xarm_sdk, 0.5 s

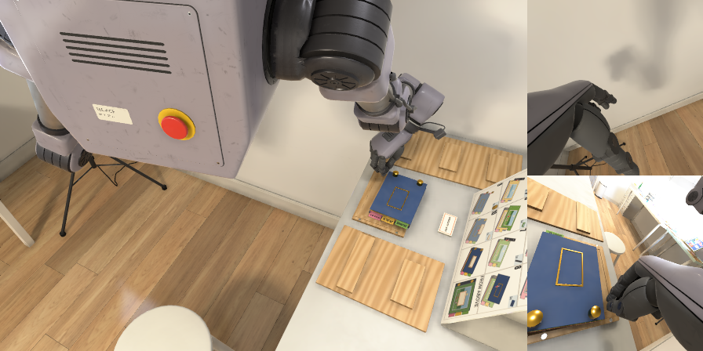R 440 -336 785, 0 0 -100, -67 74 0, 0, tips 15 42 124, 21 52 125, 5 50 125, -11 40 61, -27 38 56. L 487 386 893, 0 0 -100, -100 0 0, 96, tips 15 12 123, 26 -105 124, 5 -106 125, -16 -106 122, -40 -102 103. Base. Camera -405 -270 1619, 65 23 -73, 29 -96 -5
right.set_servo_cartesian([440.3, -335.6, 784.9, 179.9, 0.1, -137.9])
right.set_gripper_position(0)
right.move_thumb(15.0, 42.2, 124.0)
right.move_index(20.9, 52.4, 125.4)
right.move_middle(5.0, 50.3, 124.9)
right.move_ring(-11.4, 40.3, 61.3)
right.move_little(-27.1, 37.6, 56.1)
left.set_servo_cartesian([487.0, 385.9, 892.7, -179.9, -0.1, -90.0])
left.set_gripper_position(850)
left.move_thumb(15.0, 12.0, 123.1)
left.move_index(25.9, -105.5, 124.4)
left.move_middle(5.0, -106.2, 125.3)
left.move_ring(-16.1, -106.3, 121.7)
left.move_little(-39.7, -102.0, 103.2)
base.move(0.0, 0.0, 0.0)

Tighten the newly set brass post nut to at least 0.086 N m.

right.set_servo_cartesian([440.5, -335.5, 784.6, 179.9, 0.1, -137.9])
right.set_gripper_position(172)
right.move_thumb(15.1, 29.8, 123.9)
right.move_index(21.9, 65.1, 125.3)
right.move_middle(5.0, 63.9, 125.2)
right.move_ring(-11.4, 40.2, 66.4)
right.move_little(-27.1, 37.6, 59.1)
left.move_index(25.9, -105.4, 124.4)
base.move(0.2, 0.0, 0.0)
